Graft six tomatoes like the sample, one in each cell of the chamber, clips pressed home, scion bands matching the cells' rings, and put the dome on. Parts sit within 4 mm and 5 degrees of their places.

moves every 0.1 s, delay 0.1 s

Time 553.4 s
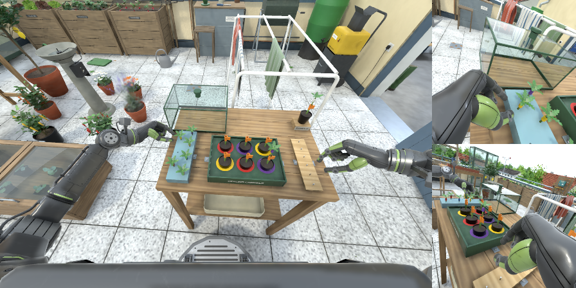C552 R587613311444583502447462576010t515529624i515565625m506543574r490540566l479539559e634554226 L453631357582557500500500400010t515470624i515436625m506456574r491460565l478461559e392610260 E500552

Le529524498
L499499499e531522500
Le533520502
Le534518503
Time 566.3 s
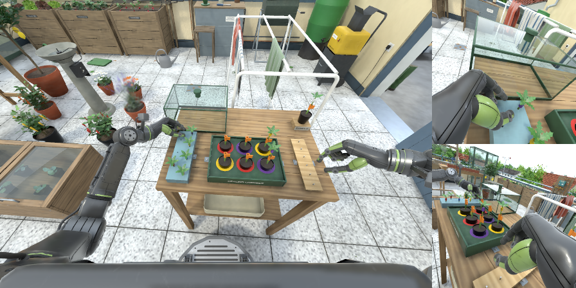C552 R587613311444583502447462576010t515529624i515565625m506543574r490540566l479539559e634554226 L465631364582557505506500400010t515471625i515435626m506457574r490460566l479461560e414623264 E500552

L499500499
hold
hold
hold
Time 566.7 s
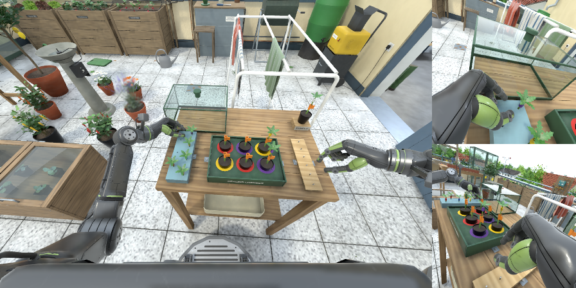C552 R587613311444583502447462576010t515529624i515565625m506543574r490540566l479539559e634554226 L464632363582557505506500400010t515471625i515435626m506457574r490460566l479461560e422626264 E500552

hold
L506499499
L513499499
L516500499500499500500
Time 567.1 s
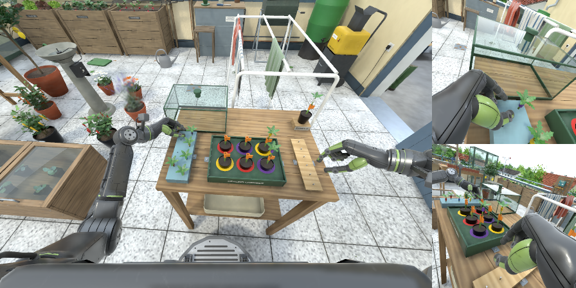C552 R587613311444583502447462576010t515529624i515565625m506543574r490540566l479539559e634554226 L465632363582557505506500400010t515471625i515435626m506457574r490460566l479461560e423626264 E500552

L514499500
L512499500
L510499500
L506499499
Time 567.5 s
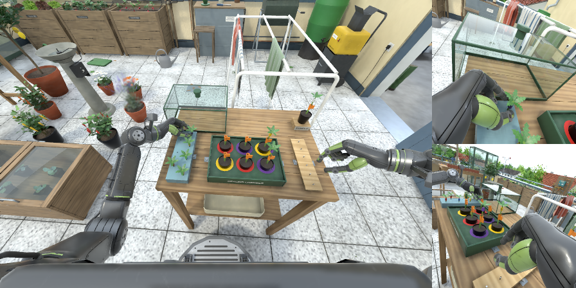C552 R587613311444583502447462576010t515529624i515565625m506543574r490540566l479539559e634554226 L472632364582557506507500400010t515471625i515435626m506457574r490460566l479461560e426627265 E500552

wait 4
L499500499
hold
L499500499
hold
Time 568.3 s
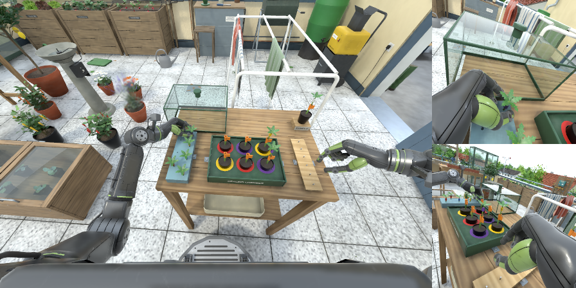C552 R587613311444583502447462576010t515529624i515565625m506543574r490540566l479539559e634554226 L474632364582557506507500400010t515471625i515435626m506457574r490460566l479461560e427627265 E500552

hold
Lt500494500i500506500
hold
Lt500494500i500506500
Lt500494500i501506500
Lt500495500i501506500
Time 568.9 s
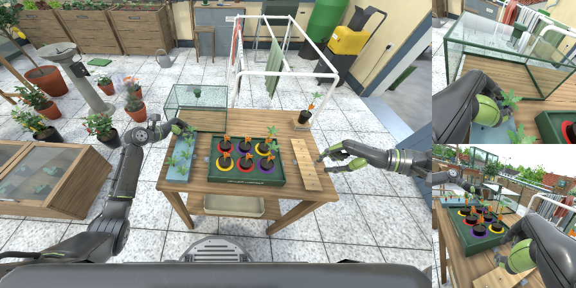C552 R587613311444583502447462576010t515529624i515565625m506543574r490540566l479539559e634554226 L474632364582557506507500400002t515466625i516441626m506457574r490460566l479461560e427627265 E500552

Lt500499500i501506500
Lt500495498i500504498m500500499
Lt501492497i501506497m501500497r500500497l500500498
L499494499t500493498i500503498
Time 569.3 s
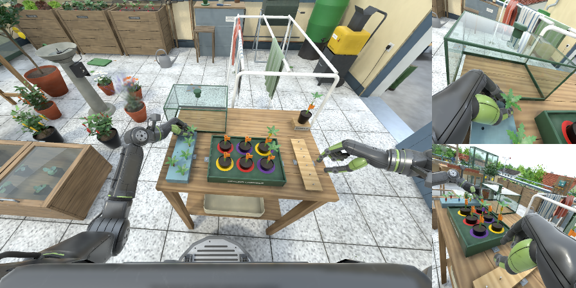C552 R587613311444583502447462576010t515529624i515565625m506543574r490540566l479539559e634554226 L474632364582557506507500400000t515465625i516444627m506457574r490460566l479461560e427627265 E500552

L499485499m500500497r500500497l501500497
L499478500500500500500i501504499m500500497r500499498l501500497
L499477500t500496499r500499498
L499476499
